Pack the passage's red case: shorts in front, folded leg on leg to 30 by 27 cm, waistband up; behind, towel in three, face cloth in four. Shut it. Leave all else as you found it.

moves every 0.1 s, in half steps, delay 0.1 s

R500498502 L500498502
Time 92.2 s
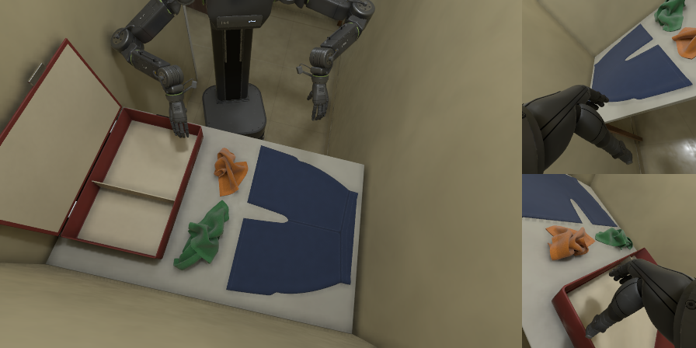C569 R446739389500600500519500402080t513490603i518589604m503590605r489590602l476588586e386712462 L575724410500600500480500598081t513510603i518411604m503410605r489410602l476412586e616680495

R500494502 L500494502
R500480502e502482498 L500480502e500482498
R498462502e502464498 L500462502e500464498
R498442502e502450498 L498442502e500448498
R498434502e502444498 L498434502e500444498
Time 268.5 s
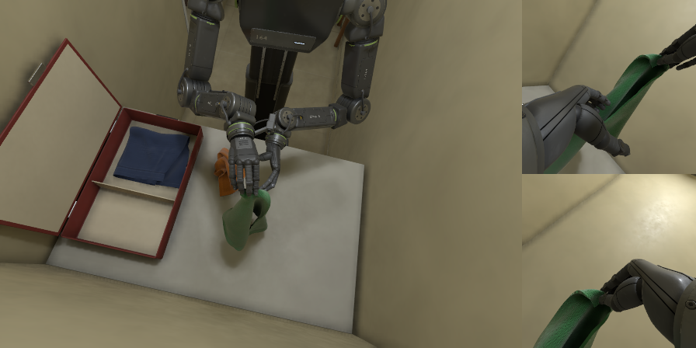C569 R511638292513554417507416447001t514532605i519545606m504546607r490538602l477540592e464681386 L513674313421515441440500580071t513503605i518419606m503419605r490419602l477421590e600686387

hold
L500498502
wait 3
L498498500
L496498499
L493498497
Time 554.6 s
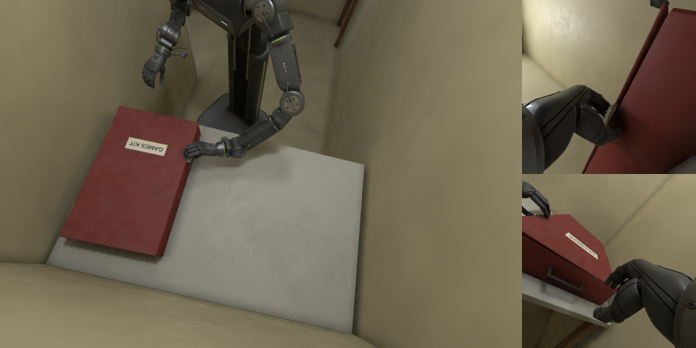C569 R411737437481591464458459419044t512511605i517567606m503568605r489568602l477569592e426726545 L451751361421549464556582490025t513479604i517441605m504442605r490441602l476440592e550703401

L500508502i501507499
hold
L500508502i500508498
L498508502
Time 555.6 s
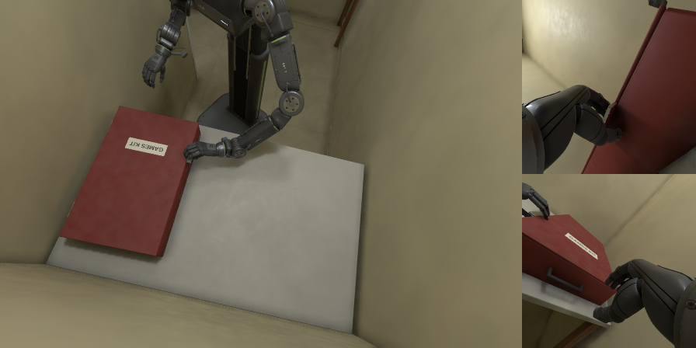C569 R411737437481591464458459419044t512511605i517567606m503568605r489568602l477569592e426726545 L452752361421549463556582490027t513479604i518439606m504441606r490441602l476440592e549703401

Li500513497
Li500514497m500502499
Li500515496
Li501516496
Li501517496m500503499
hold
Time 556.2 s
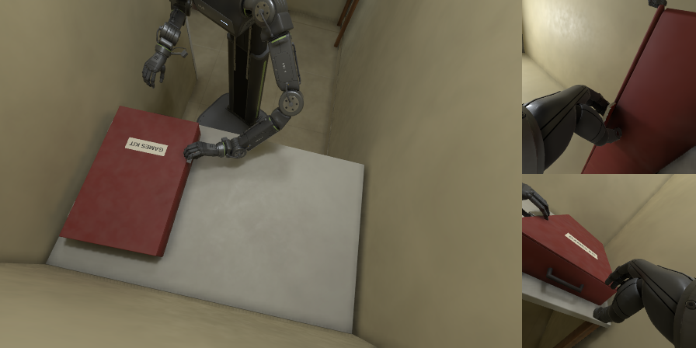C569 R411737437481591464458459419044t512511605i517567606m503568605r489568602l477569592e426726545 L452752361421549463556582490027t513479604i517438605m503441605r490441602l476440592e549703401

L498508500t500507501i501510498m500495500r500493500l500493500
L498498502t500513500i501504499m500489500r500488500l500487500
L500492502t500517500i501496500m500482500r500484500l500484499
L502486502t500518500i502488501m500482500r500484500l500485497
L510484500t500518499i501480501m500482500r500482500l500487495
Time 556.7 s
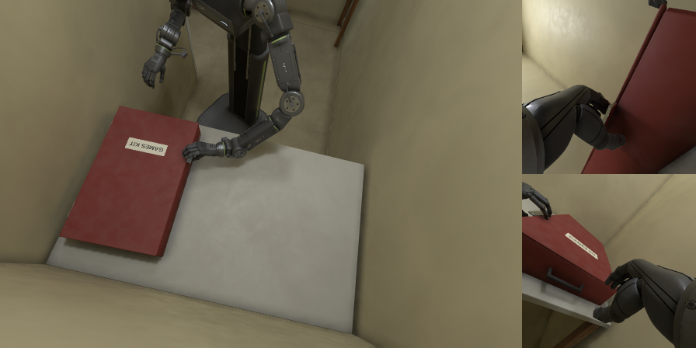C569 R411737437481591464458459419044t512511605i517567606m503568605r489568602l477569592e426726545 L452752361421550464557582490049t513493605i518436605m503427605r490427602l476425592e550703401

L522484500t500515499i500480500m500486500r500488500l501491496
L535486500i499488499l500493496
L540490498i499492498r500496500
L542490498
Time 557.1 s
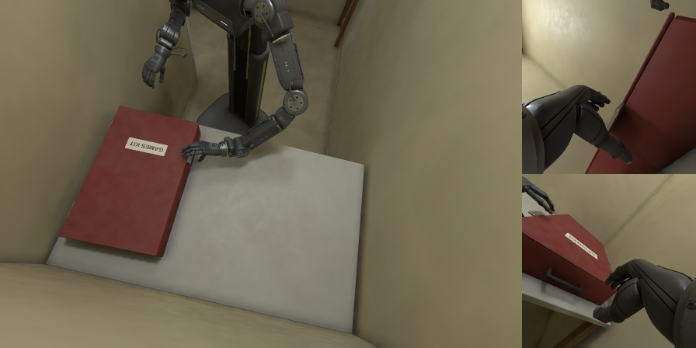C569 R411737437481591464458459419044t512511605i517567606m503568605r489568602l477569592e426726545 L454750361422550463557581490081t513510603i519415606m503411605r490413602l477415587e553701400

L544490498
L545490500
L547488499
L545486502
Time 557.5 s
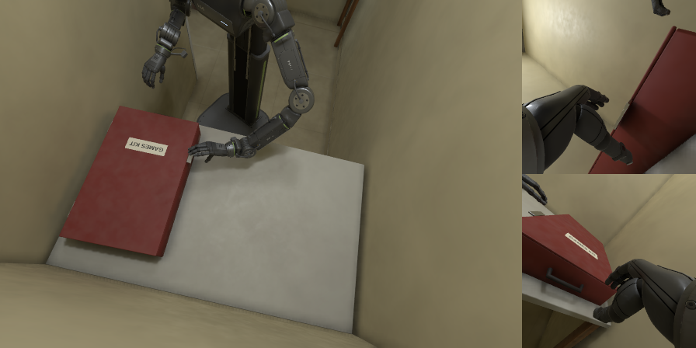C569 R411737437481591464458459419044t512511605i517567606m503568605r489568602l477569592e426726545 L462748360422551463557581490081t513511603i518411604m503410605r490410602l477415587e558697401

L543482502
L543478502
L542472504
L540468505
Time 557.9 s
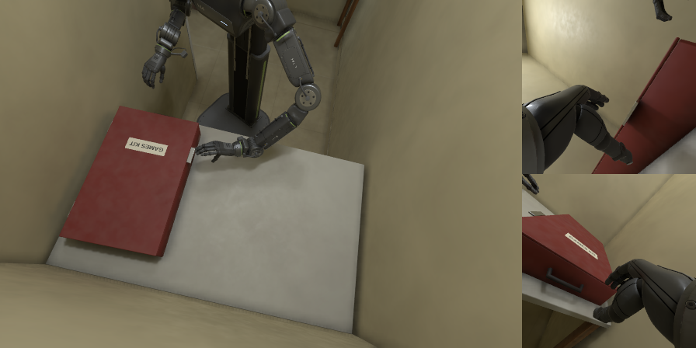C569 R411737437481591464458459419044t512511605i517567606m503568605r489568602l477569592e426726545 L470746360422550463557581490081t513511603i518411604m503410605r490410602l477414587e563693401

L538466505
L538464505
L533464504
L532466506
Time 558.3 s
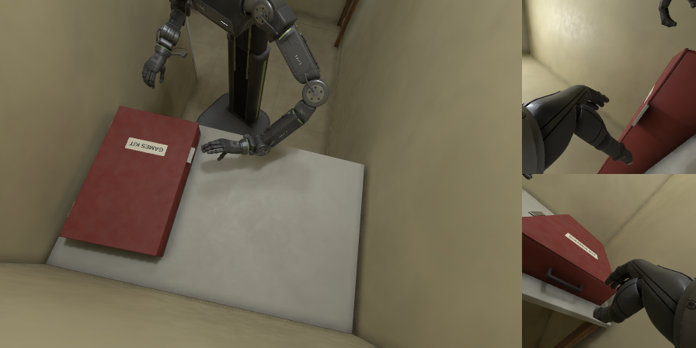C569 R411737437481591464458459419044t512511605i517567606m503568605r489568602l477569592e426726545 L476740360422550463557581490081t513511603i518411604m503410605r490410602l477414587e568687402

L529466505
L527466505
L525468505
L522468506
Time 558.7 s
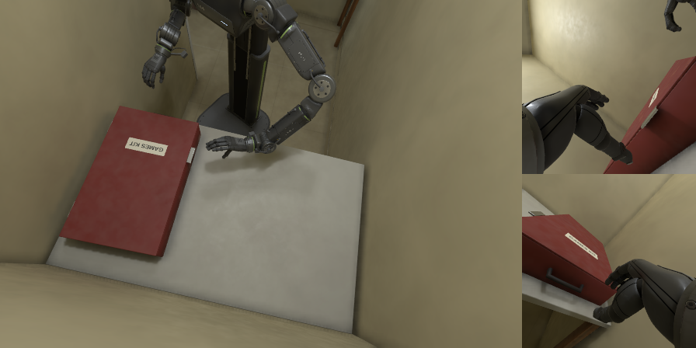C569 R411737436481591464458459419044t512511605i517567606m503568605r489568602l477569592e426726545 L481735361422551463557581490081t513511603i518411604m503410605r490410602l477414587e572681402

L520470506
L517472505
L515474505
L513478504
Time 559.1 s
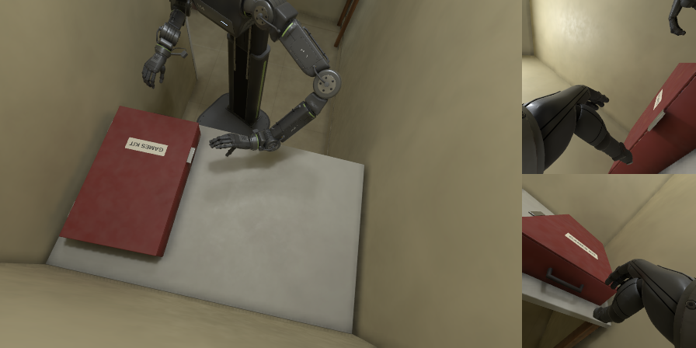C569 R411737437481591464458459419044t512511605i517567606m503568605r489568602l477569592e426726545 L484731361422550463557581490081t513511603i518411604m503410605r490410602l477413586e575676402

hold
hold
hold
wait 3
L499498504
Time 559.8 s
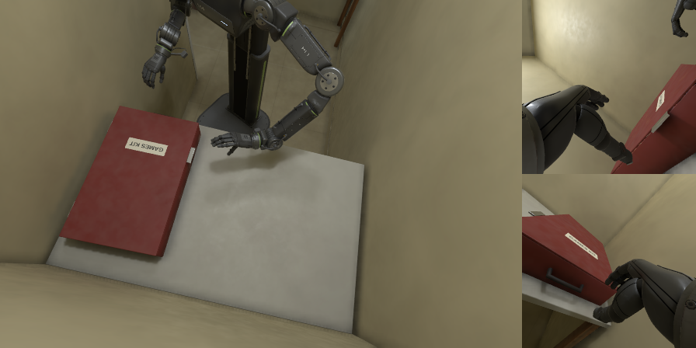C569 R411737436481591464458459419044t512511605i517567606m503568605r489568602l477569592e426726545 L485728361422550463557581490081t513511603i518411604m503410605r490410602l477413586e576673402

L497496505
hold
hold
hold
hold
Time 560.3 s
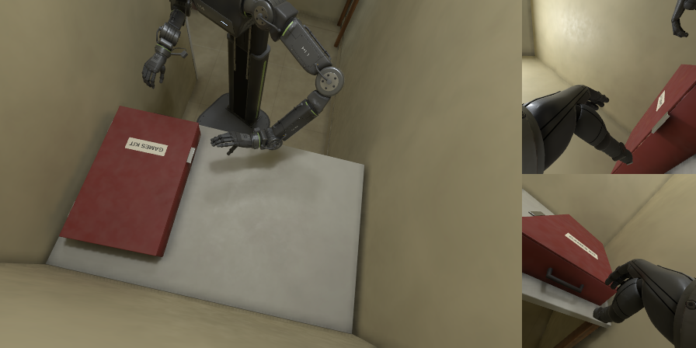C569 R411737437481591464458459419044t512511605i517567606m503568605r489568602l477569592e426726545 L485728361422550463557581490081t513511603i518411604m503410605r490410602l476413586e576673402

hold
hold
hold
hold
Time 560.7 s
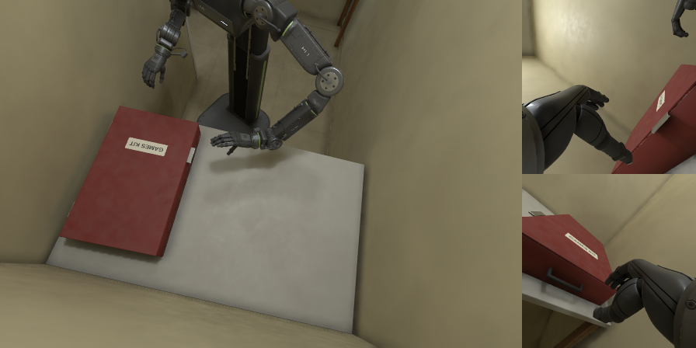C569 R411737437481591464458459419044t512511605i517567606m503568605r489568602l477569592e426726545 L485728361422550463557581490081t513511603i518411604m503410605r490410602l476413586e576673402

hold
hold
hold
hold
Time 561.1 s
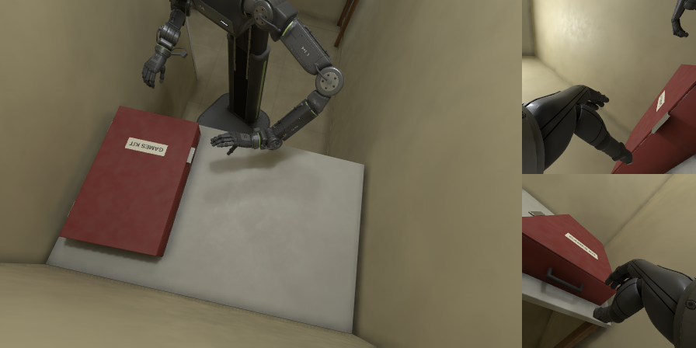C569 R411737437481591464458459419044t512511605i517567606m503568605r489568602l477569592e426726545 L485728361422550463557581490081t513511603i518411604m503410605r490410602l476413586e576673402

done
